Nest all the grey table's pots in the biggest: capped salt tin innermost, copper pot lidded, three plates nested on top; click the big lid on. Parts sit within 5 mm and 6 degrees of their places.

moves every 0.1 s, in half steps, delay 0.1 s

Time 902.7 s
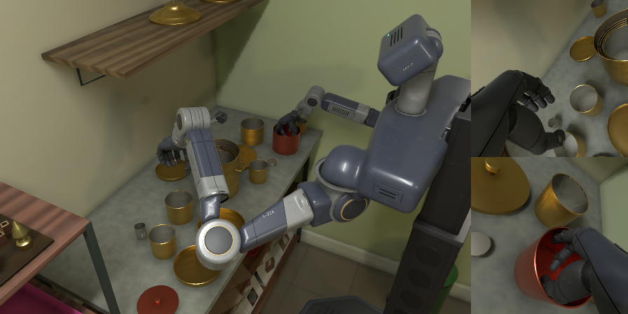C536 R554728595507600494425509565039t512534622i521611622m504564625r490614619l472567609e644691556 L460673476500600500561500420043t515482624i521425625m504424625r488424622l472422610e490658386

Rt498459500i506507496r488516491
Rt500457496i509513493r487516492
Rt502457494i511515492r487516492
Rt503456492i511515492r487516492
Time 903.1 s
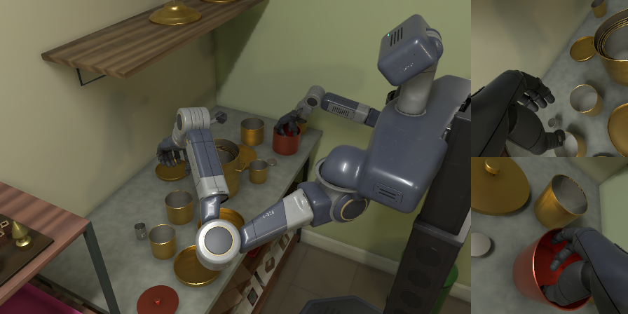C536 R554728595507600494425509565049t507522626i523607622m504564625r488611621l472567609e644691556 L460673475500600500561500420043t515482624i521425625m504424625r488424622l472422610e490658386

Rt504455492i510515493r487516492
Rt505455492r487516492
Rt505455491i509516493r487516492
hold
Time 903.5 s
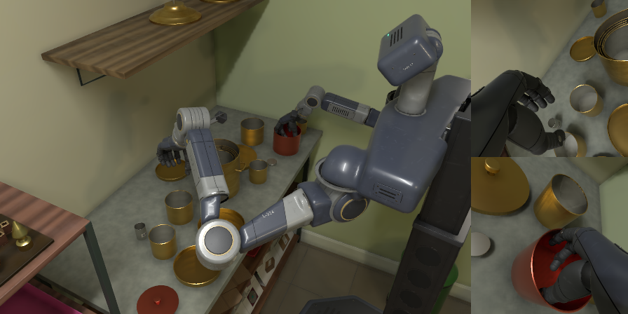C536 R554728595507600494425509565051t508518627i524604623m504564625r487608623l472567609e644691556 L460673476500600500561500420043t515482624i521425625m504424625r488424622l472422610e490658386

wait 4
R502500499
R502492499501500502500
R502482499
R503476500
